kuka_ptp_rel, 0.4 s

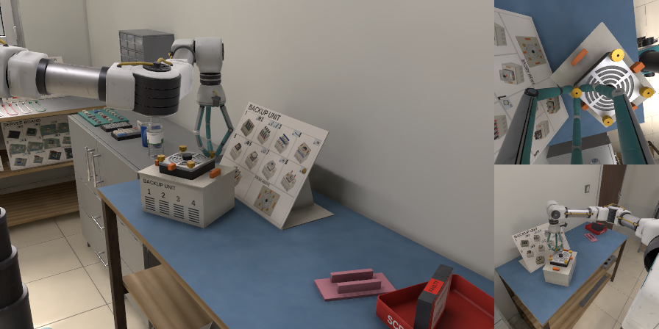R joints 81 38 -79 98 83 -96 -74, 615 -162 999, 0 0 -100, -68 74 0, 17, tips 0 -15 199, 14 6 199, -12 8 199. Torso joints 417. Base. Camera -37 -1368 1463, 51 79 -35, 84 -54 1

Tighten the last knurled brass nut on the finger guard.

PTP_REL {A1 -1.28, A2 -0.35, A3 1.80, A4 -0.03, A5 -1.09, A6 -1.11, A7 46.35}
GRIP(1.0)
SET_thumb({thumb_x 0.0, thumb_y 4.2, thumb_z -2.4})
SET_index({index_x -6.3, index_y -2.5, index_z -1.9})
SET_middle({middle_x 6.5, middle_y -3.1, middle_z -2.3})
